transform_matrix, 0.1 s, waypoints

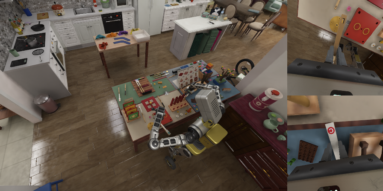R 484 -445 36, 0 0 -100, 100 -3 0, 21. L 350 271 282, 0 0 -100, 0 -100 0, 11. Base. Camera 25 724 1407, 47 -37 -80, -58 -81 3
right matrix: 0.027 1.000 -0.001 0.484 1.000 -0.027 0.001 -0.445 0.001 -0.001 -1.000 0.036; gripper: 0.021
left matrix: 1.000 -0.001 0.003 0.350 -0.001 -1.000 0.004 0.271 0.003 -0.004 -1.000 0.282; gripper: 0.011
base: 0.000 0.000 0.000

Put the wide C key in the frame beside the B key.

right matrix: 0.027 1.000 -0.001 0.484 1.000 -0.027 0.001 -0.445 0.000 -0.001 -1.000 0.076; gripper: 0.000
left matrix: 1.000 -0.017 0.000 0.350 -0.017 -1.000 -0.001 0.272 0.000 0.001 -1.000 0.283; gripper: 0.000
base: 0.000 0.000 0.001
